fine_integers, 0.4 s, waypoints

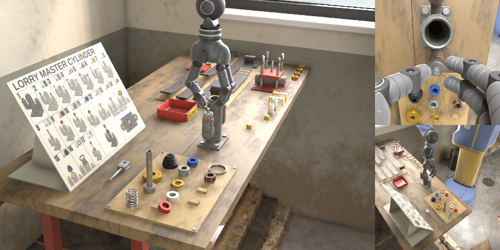R 742 -117 150, -3 2 -100, -92 39 4, 18, tips 0 -21 176, 15 20 178, -15 20 178. Base. Camera 775 1106 629, 2 -91 -41, -100 -3 2
74189,-11698,14975,17235,-26116,-554,1836,0,-2064,17635,1517,2029,17790,-1517,2015,17784,0,0,0

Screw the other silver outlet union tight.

74081,-12399,18289,25678,-18046,-400,1091,0,-1664,17692,1517,1729,17790,-1517,1582,17844,-1,1,-4
